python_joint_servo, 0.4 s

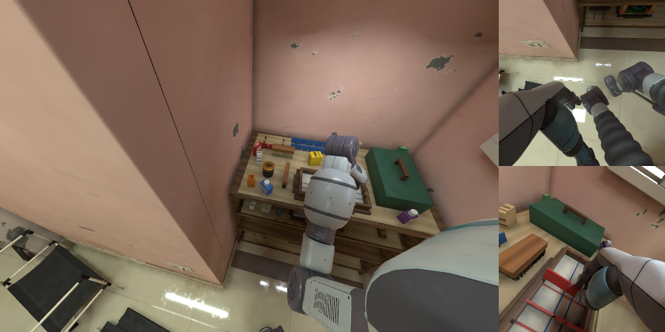R joints 30 -2 36 118 -42 -115 68, 442 -553 851, 13 7 -99, -56 -82 -13, 0, tips 22 49 152, 33 68 154, 10 67 154. L joints -23 15 -15 133 7 -101 24, 73 143 673, -78 -5 -63, -63 -3 78, 119, tips 21 14 152, 30 -130 154, 6 -130 154. Torso joints 508. Base. Camera 169 -28 1476, 62 -24 -75, -36 -93 0
right.servo_j([0.530, -0.031, 0.624, 2.061, -0.735, -2.001, 1.190])
right.gripper.move(0.000)
right.move_thumb(0.022, 0.049, 0.152)
right.move_index(0.033, 0.068, 0.154)
right.move_middle(0.010, 0.067, 0.154)
left.servo_j([-0.410, 0.264, -0.254, 2.320, 0.123, -1.762, 0.424])
left.gripper.move(0.119)
left.move_thumb(0.021, 0.014, 0.152)
left.move_index(0.030, -0.130, 0.154)
left.move_middle(0.006, -0.130, 0.154)
torso.move(0.508)
base.move(0.000, 0.000, 0.000)

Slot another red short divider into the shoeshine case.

right.servo_j([0.509, -0.032, 0.557, 2.042, -0.823, -1.984, 1.221])
right.move_thumb(0.024, 0.071, 0.144)
right.move_index(0.031, 0.057, 0.150)
right.move_middle(0.008, 0.057, 0.148)
